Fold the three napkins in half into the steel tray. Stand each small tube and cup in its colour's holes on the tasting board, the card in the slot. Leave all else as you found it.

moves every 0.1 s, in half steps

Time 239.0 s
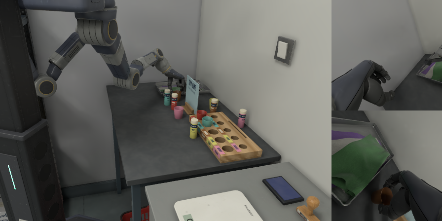C526 R522631586513596475590500544039t515519624i523573626m506573625r490540563l479539558e464586513 L441580594531589534480541411028t515475625i521432626m504432625r488431621l473429609e375597512

Ri500495499r500500497
Rt501509499m500494498r500500497l501501497
Rr500500497
hold
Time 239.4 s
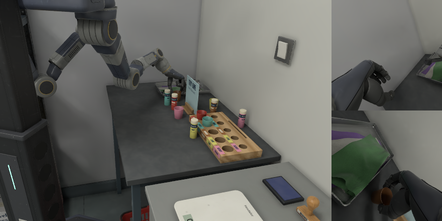C526 R522631586513596475590500544038t515518624i524572625m506572625r490540560l479540554e464586513 L441580594531589534480541411028t515475625i521432626m504432625r488431621l473429609e375597512

R498492498t500511499r500501497l500500498
R498484498
R498478498
R498476498r499501499l500501499
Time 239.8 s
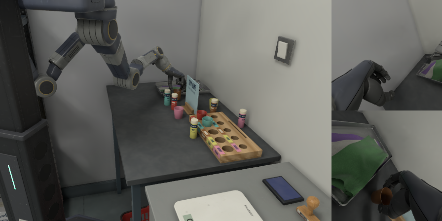C526 R522628586513596475590499544038t515518625i524572625m506572625r490541558l479540553e464586513 L441580594531589534480541411028t515475625i521432626m504432625r488431621l473429609e375597512

R496468498
R496460498
R494454501t501510498r500501499l500501499
R492452501
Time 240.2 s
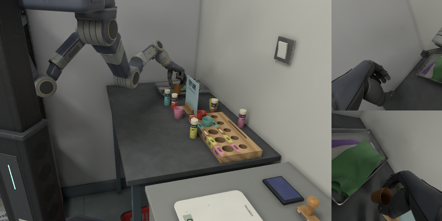C526 R521619587513596475590499544038t515518625i524572625m506572625r490542557l478542551e464585514 L441580594531589534480541411028t515475625i521432626m504432625r488431621l473429609e375597512

R492452499e494488515
R494452499
R488456485
R475460463
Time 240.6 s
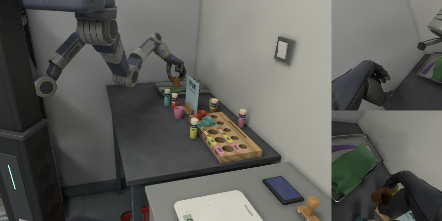C526 R519610585513596475590499544038t515518624i524572625m506572625r490542556l478542551e463584516 L441580594531589534480541411028t515475625i521432626m504432625r488431621l473429609e375597512

R465464446
R463464440
R474472433
R495488424
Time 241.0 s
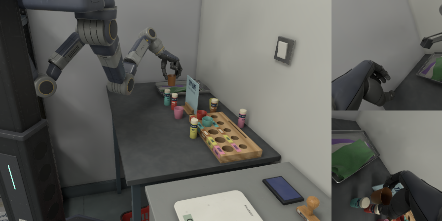C526 R513603571513596476590499544038t515518624i524572625m506572625r490542556l478542551e459590508 L441580594531589534480541411028t515475625i521432626m504432625r488431621l473429609e375597512

R510498418
R514500416
R514500416
R514500416
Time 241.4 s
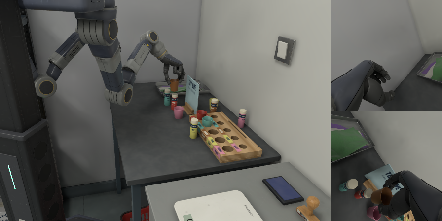C526 R517604553513596476590499544038t515518624i524572625m506572625r490542556l478542551e458597497 L441580594531589534480541411028t515475625i521432626m504432625r488431621l473429609e375597512

R516500418
R527500422
R533500426
R536502427
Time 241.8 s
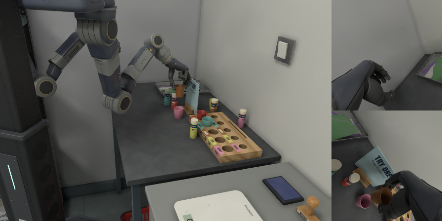C526 R523604536513596475590499544038t515518624i524572625m506572625r490542556l478542551e457601488 L441580594531589534480541411028t515475625i521432626m504432625r488431621l473429609e375597513

R536502427
R534500428
R534500428
R533502426
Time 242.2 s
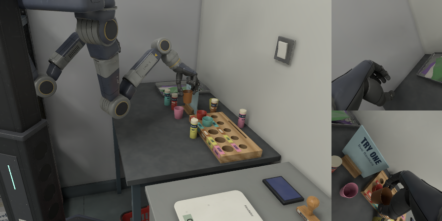C526 R531605520513596475590500544038t515518624i524572625m506572625r490542556l478542551e457603481 L441580594531589534480541411028t515475625i521432626m504432625r488431621l473429609e375597513

R540502429
R546506432
R551508436
R551510436
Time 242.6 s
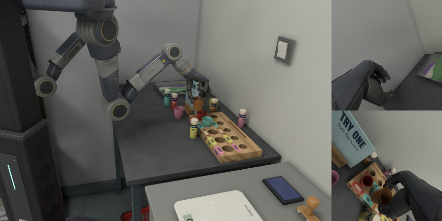C526 R542606506512596475590500544038t515518624i524572625m506572625r490542556l478542551e457603479 L441580594531589534480541411028t515475625i521432626m504432625r488431621l473429609e375597513

R551510436
R551510436
R542512445
R528520462
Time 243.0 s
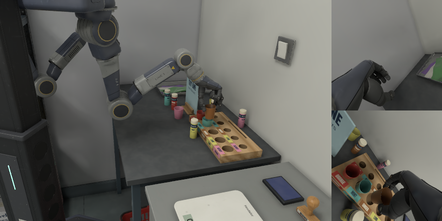C526 R553610493512596475590500544038t515518624i524572625m506572625r490542556l478542551e461602480 L441580594531589534480541411028t515475625i521432626m504432625r488431621l473429609e375597513

R519526474
R517528476
R512528482
R505526491
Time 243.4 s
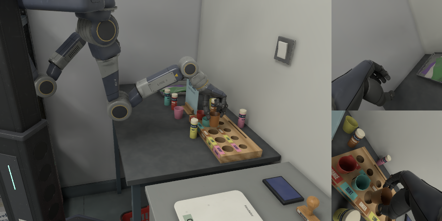C526 R556616489512596475590500544038t515518624i524572625m506572625r490542556l478542551e461603478 L441580594531589534480541411028t515475625i521432626m504432625r488431621l473429609e375597513

R500526496
R496524498
R496518500
hold
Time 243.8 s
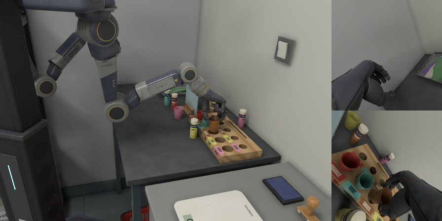C526 R556621489513596475590500544038t515518624i524572625m506572625r490542556l478542551e459603477 L441580594531589534480541411028t515475625i521432626m504432625r488431621l473429609e375597513

hold
R498498498
hold
R498500498
R500504498
R500510498
